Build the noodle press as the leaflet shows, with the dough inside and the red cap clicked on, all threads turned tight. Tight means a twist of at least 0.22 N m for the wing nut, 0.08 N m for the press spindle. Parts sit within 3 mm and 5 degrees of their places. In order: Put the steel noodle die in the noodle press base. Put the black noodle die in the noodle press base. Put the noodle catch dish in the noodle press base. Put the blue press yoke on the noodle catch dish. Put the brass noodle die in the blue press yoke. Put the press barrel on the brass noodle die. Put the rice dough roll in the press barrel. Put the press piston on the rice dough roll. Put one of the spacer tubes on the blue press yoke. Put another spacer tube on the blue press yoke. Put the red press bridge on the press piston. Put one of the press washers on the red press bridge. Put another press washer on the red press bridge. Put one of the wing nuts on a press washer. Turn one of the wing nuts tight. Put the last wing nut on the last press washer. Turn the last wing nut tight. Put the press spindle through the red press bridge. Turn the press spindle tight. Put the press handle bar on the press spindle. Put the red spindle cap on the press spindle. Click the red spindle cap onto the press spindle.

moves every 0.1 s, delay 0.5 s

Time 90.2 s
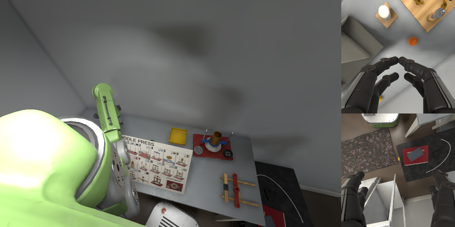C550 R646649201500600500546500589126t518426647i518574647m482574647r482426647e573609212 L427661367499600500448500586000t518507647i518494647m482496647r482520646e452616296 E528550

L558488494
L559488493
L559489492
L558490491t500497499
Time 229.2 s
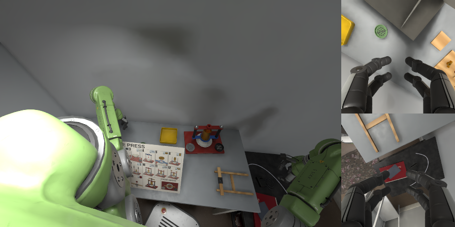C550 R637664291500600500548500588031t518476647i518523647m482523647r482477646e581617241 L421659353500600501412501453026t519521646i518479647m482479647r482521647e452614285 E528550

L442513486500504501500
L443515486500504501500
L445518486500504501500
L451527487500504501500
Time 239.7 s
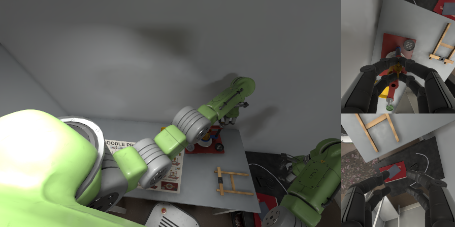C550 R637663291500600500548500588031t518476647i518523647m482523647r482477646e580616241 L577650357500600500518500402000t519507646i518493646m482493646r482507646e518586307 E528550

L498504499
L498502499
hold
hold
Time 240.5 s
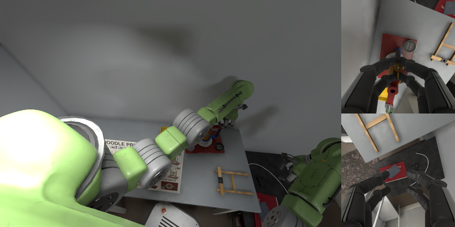C550 R637663291500600500548500588031t518476647i518523647m482523647r482477646e580615241 L577653357500600500518500402000t519507646i518493646m482493646r482507646e518588307 E528550

L498499499500558500500
L498499499500558500500
L498499499500557500500
L498500499500557500500
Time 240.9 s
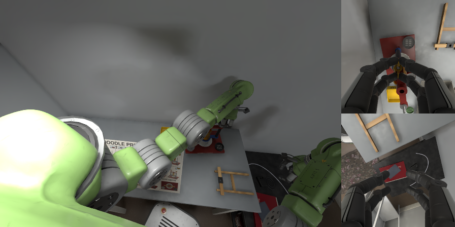C550 R637663291500600500548500588031t518476647i518523647m482523647r482477646e580615241 L577653357500600500467500406000t519507646i518493646m482493646r482507646e518590307 E528550

L498500499500557500500
L498500499500557500500
L498500499500557500500
L498499500500558500500
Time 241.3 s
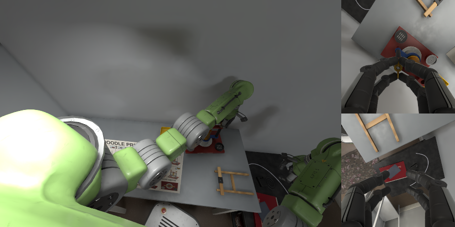C550 R637663291500600500548500588031t518476647i518523647m482523647r482477646e580615241 L577653357500600500408500461000t519507646i518493646m482493646r482507646e518593307 E528550

L498499500500557500500
L498500500500557499500
L498500500500557499500
L498499500501558500500
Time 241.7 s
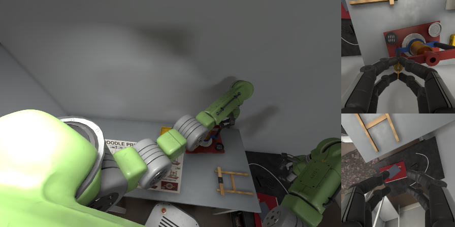C550 R637663291500600500548500588031t518476647i518523647m482523647r482477646e580615241 L577653357500600500409500541000t519507646i518493646m482493646r482507646e518596307 E528550

L498499500501558500500
L498500500500557500500
L498500500500557500500
L498499500500558500500
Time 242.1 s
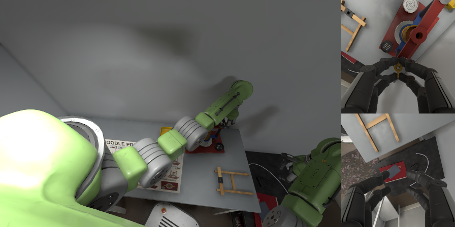C550 R637663291500600500548500588031t518476647i518523647m482523647r482477646e580615241 L577653358500600500468501595000t519507646i518493646m482493646r482507646e518599308 E528550

L499499500500558500500
L499500500500554499500
L498499499500534499500
L498499499501513499500
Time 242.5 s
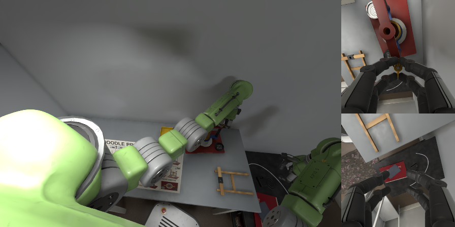C550 R637663291500600500548500588031t518476647i518523647m482523647r482477646e580615241 L577653358500600500548500588000t519507646i518493646m482493646r482507646e518600308 E528550

hold
L498499499500500500500
hold
hold
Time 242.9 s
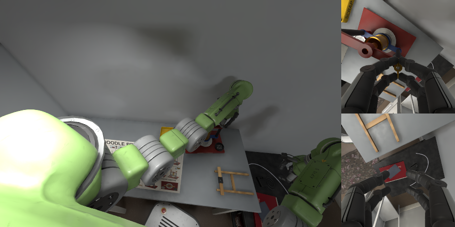C550 R637663291500600500548500588031t518476647i518523647m482523647r482477646e580615241 L577653358500600499593500536000t519507646i518493646m482493646r482507646e518601308 E528550

Lt500488493i500519490m500519490r500481490
L498497499t500496498i500507497m500507497r500493497
L498494499500497500500t500501500i500499500m500499500r500501500
L498490499500490500500t500501500r500501500
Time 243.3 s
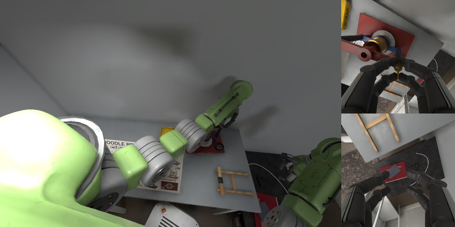C550 R637663291500600500548500588031t518476647i518523647m482523647r482477646e580615241 L577653358500600500594500534000t519507646i518493646m482493646r482507646e518601308 E528550

L498488499500471500500t500501500i500498500m500498500r500501500
L498490499500453500500i500498500r500502500
L498494499500443500500m500499500
L498497499500440500500t500501500i500497500m500498500r500502500
L498499499500440500500
L498500499500439500500t500501500
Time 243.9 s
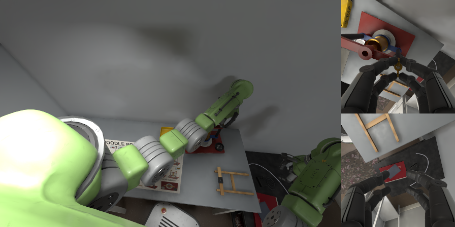C550 R637663291500600500548500588031t518476647i518523647m482523647r482477646e580615240 L577651357500600500590500544002t519510646i518492646m482490647r482509646e518600308 E528550

L498499499500439500500t500501500m500499500r500501500
L498499499500440500500e500494501
L498499499500440499500
L498500499500439499500
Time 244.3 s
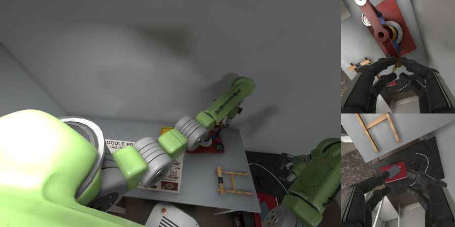C550 R637663291500600500548500588031t518476647i518523647m482523647r482477646e580615241 L577649358500600500530500596005t519510646i518489646m482489647r482511647e518597308 E528550

L498499500500440500500
L499499500499440500500
L499501499500442500500
L498504499500447500500
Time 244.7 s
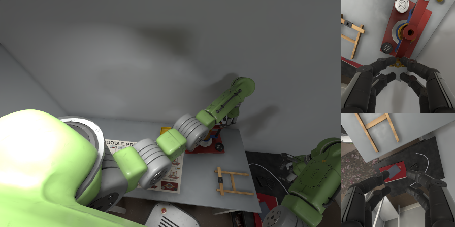C550 R637663291500600500548500588031t518476647i518523647m482523647r482477646e580615241 L577649357500600500446500584007t519511646i518488646m482488647r482512647e518594307 E528550

L498509499500466500500
L498510500500490499500
Re501499501 L497508499500520499500e500511501
L498502499500543500500
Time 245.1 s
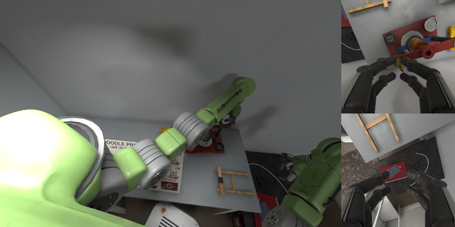C550 R637662291500600500548500588031t518476647i518523647m482523647r482477646e580615241 L577649358500600500401500513007t519512646i518488646m482488647r482512647e518590307 E528550

L498500499500554500500
L498499499500557500500
L498499499500556500500
L498499499501556500500i500502500
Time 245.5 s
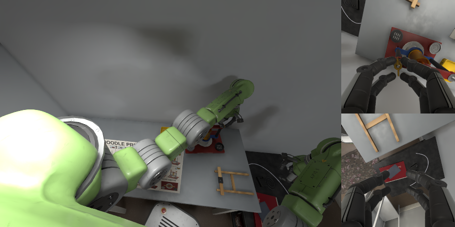C550 R637662291500600500548500588031t518476647i518523647m482523647r482477646e580615241 L577653358500600500403500478008t519512646i518488646m482488647r482512647e517591307 E528550

L498499499501556499500i500503500
L498500499500556500500
L498499499500556500500i500504499
L498499499500556500500
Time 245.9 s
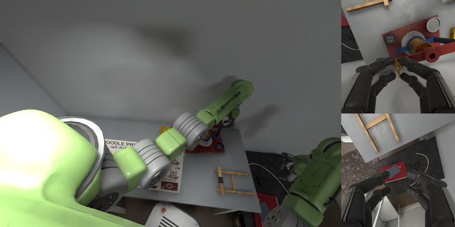C550 R637662291500600500548500588031t518476647i518523647m482523647r482477646e580614241 L577653358500600500414500551009t519512646i518486647m482488647r482513647e517594307 E528550

L498500499500556500500i500504498r500498499
L498499500500557500500
L498499499501556500500
L498499499501556499500r500498500
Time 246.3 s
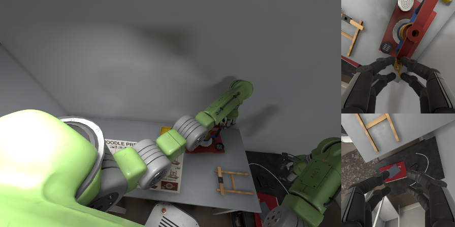C550 R637662291500600500548500588031t518476647i518523647m482523647r482477646e580614241 L577653358500600500478500597009t519512646i518486648m482488647r482513647e518596308 E528550

L498499499500556500500
L498498499500551500500
L498494499500524500500r500497499
L498490499500492500500
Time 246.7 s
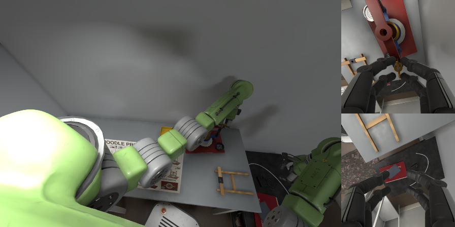C550 R637662291500600500548500588031t518476647i518523647m482523647r482477646e580614241 L577653358500600500555501583008t519512646i518488647m482488647r482513646e518599308 E528550

L498488499500466500500
L498491499500451500500i500500501
L498495499500446500500i500498501r500501500
L498497499500447500500
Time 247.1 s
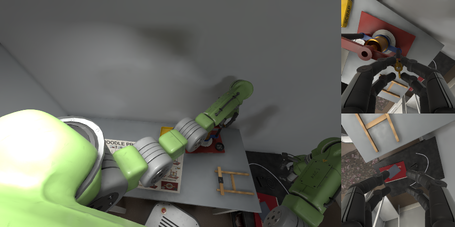C550 R637662291500600500548500588031t518476647i518523647m482523647r482477646e580614241 L577653357500600500597500525007t519512646i518489646m482488647r482513647e518600308 E528550

L499498499500448500500
L499499500500449499500
L498499499500449499500
L497499499500448500500
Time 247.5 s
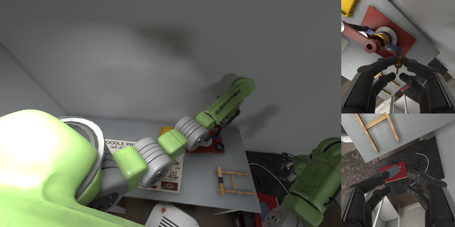C550 R637662291500600500548500588031t518476647i518523647m482523647r482477646e580614241 L577649358500600500572500570006t519512646i518490646m482488647r482510646e518596308 E528550

L498499499500448500500
L499499499500449500500
L498499499499449500500
L498499500500448500500
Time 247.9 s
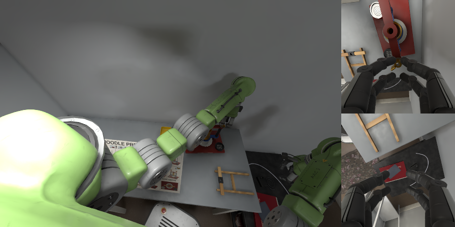C550 R637662291500600500548500588031t518476647i518523647m482523647r482477646e580614241 L577649358500600500505500600007t519512646i518488647m482488647r482511646e517594307 E528550

L498499500500448500500
L498500499500448499500
L498501499500447499500
L498505499500449500500
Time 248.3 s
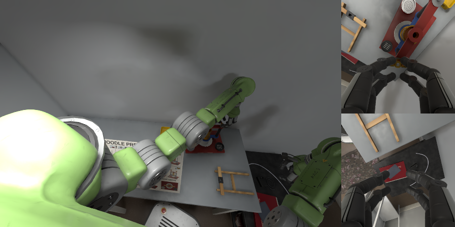C550 R637662291500600500548500588031t518476647i518523647m482523647r482477646e580614241 L577649357500600500436500577008t519512646i518488647m482488647r482512646e518589307 E528550

L499507499500467500500
L498511499500491500500
L498508499500520500500
L498503499500543500500
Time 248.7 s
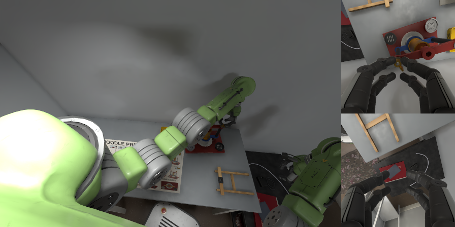C550 R637662291500600500548500588031t518476647i518523647m482523647r482477646e580614241 L577649357500600500401500513008t519512646i518488647m482488647r482512646e517586307 E528550

L498500499500554499500
L498500499500556500500
L498500499500556500500i500502499r500499500
L498499499500556500500
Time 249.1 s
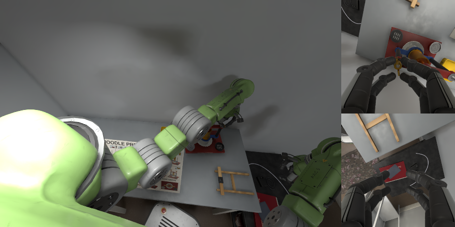C550 R637662291500600500548500588031t518476647i518523647m482523647r482477646e580614241 L577653358500600500402500478009t519512646i518487647m482488647r482512646e517586307 E528550

L498499499500556500500i500503499
L498499499501556500500
L498499499501556499500i500503499
L498499499500556500500r500498500
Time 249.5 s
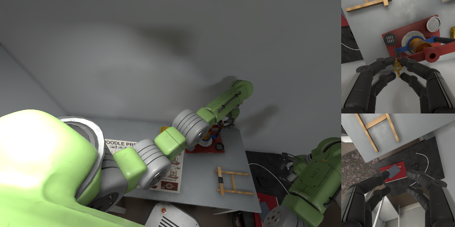C550 R637662291500600500548500588031t518476647i518523647m482523647r482477646e580614241 L577653357500600500414500551009t519512646i518486647m482488647r482513647e518590307 E528550

L498499500500556500500i500503499
L498499500500556500500
L498499499500556500500i500504499r500497499
L498499499500556500500
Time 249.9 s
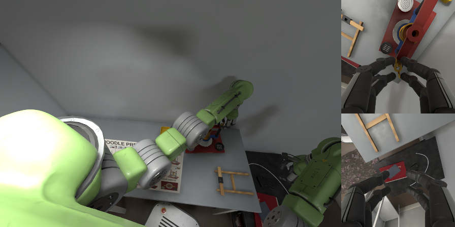C550 R637662291500600500548500588031t518476647i518523647m482523647r482477646e580614241 L577653357500600500478500597009t519512646i518487647m482488647r482513647e517593307 E528550

L498499499500556500500
L498499499500553499500
L499499499500534499500i500502499r500497498
Le501511501
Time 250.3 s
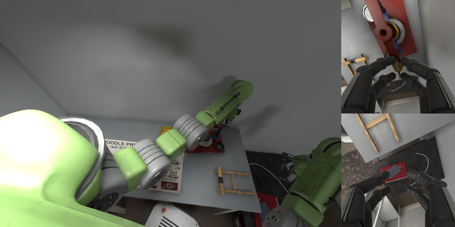C550 R637662291500600500548500588031t518476647i518523647m482523647r482477646e580614241 L577653358500600500555500583008t519512646i518487647m482488647r482513647e518596307 E528550

hold
Li500501499
hold
L498498499500499500500
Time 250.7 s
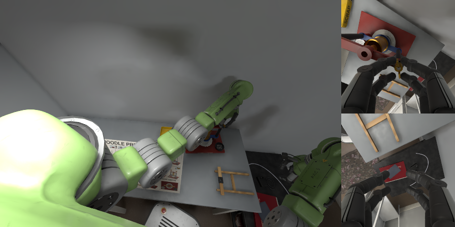C550 R637662291500600500548500588031t518476647i518523647m482523647r482477646e580614241 L577653357500600500597500522007t519512646i518489647m482488647r482513647e518598308 E528550

L497494499500492500500r500498500
L497490499501482500500i500501500
L498489499500465500500
L498490499500451500500i500499501r500500501
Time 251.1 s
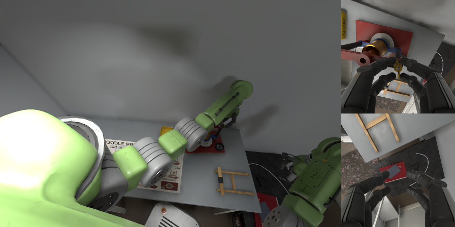C550 R637662291500600500548500588031t518476647i518523647m482523647r482477646e580614241 L577653357500600500598500518007t519512646i518489646m482488647r482512646e518599308 E528550

L498493500500446500500r500502501
L498498500500447500500
L498499499500448500500i500499500
L498499499500448500500
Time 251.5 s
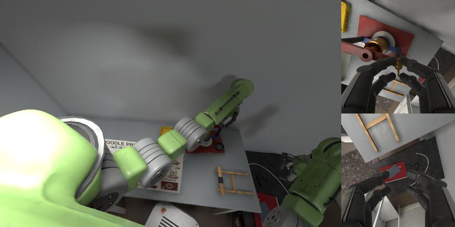C550 R637662291500600500548500588031t518476647i518523647m482523647r482477646e580614241 L577650357500600500590500544006t519512646i518489646m482488647r482510646e518598307 E528550

L498499499500449500500
L499499499500449499500
L498499499500449499500
L498499499499448500500
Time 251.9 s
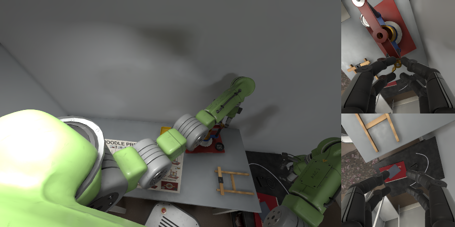C550 R637662291500600500548500588031t518476647i518523647m482523647r482477646e580614241 L576649358500600500534500594007t519512646i518489647m482488647r482512647e518594307 E528550

L498499499499448500500
L498499500500449500500
L498500499500449500500
L499499499500448500500
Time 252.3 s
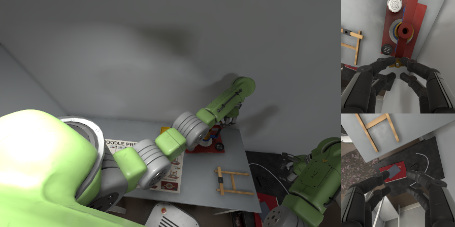C550 R637662291500600500548500588031t518476647i518523647m482523647r482477646e580614241 L577649358500600500462500593008t519512646i518488646m482488647r482512647e517591307 E528550

L498501499500446500500
L498504499500449499500
L498508500500468499500
L498511499500491500500
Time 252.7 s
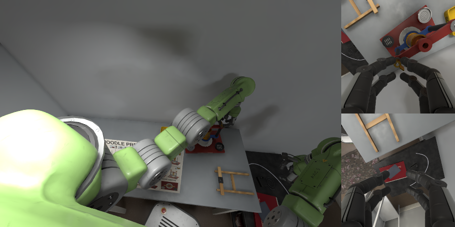C550 R637662291500600500548500588031t518476647i518523647m482523647r482477646e580614241 L576649358500600500409500542008t519512646i518488646m482488647r482512647e517586307 E528550

L498508499500520500500
L499502499501542500500
L498500499501553500500i500501500
L498500499500556500500r500499499
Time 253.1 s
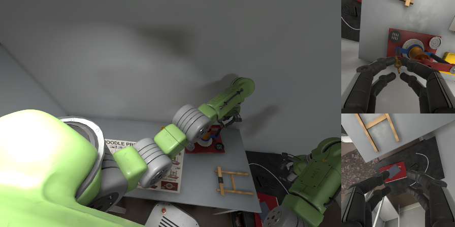C550 R637662291500600500548500588031t518476647i518523647m482523647r482477646e580614241 L576651358500600500403500478008t519512646i518488646m482488647r482512647e517583307 E528550

L497500499500556500500i500502500
L498499499500556500500
L498499499500555500500i500503499
L498499499500556500500i500504499
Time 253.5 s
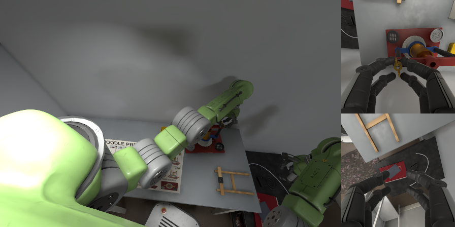C550 R637662291500600500548500588031t518476647i518523647m482523647r482477646e580614241 L577653358500600500403500525009t519512646i518486647m482488647r482513647e517587307 E528550

L498499500500556500500
L498499499500556500500i500504498
L498499499500555500500i500504498
L498499499501555500500r500498499
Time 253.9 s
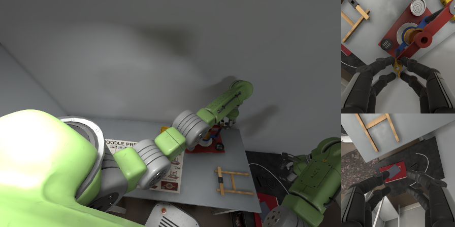C550 R637662291500600500548500588031t518476647i518523647m482523647r482477646e580614241 L577653358500600500451500587010t519512646i518486647m482488647r482513647e517590307 E528550

L498499500501556499500i500504499
L498499499500556500500r500498500
L498499499500556500500r500498500
L499498499500550500500
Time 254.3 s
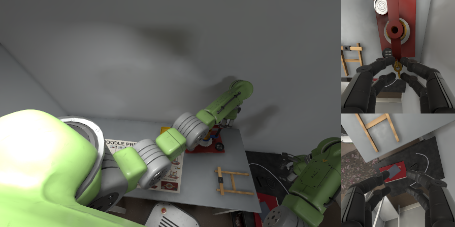C550 R637662291500600500548500588031t518476647i518523647m482523647r482477646e580614241 L576653358500600500528501596008t519512646i518487647m482488647r482513647e517593307 E528550

L498495499500523500500r500497499
L498490499500492500500i500502499
L498488499500466499500
L498490499500451500500i500500499
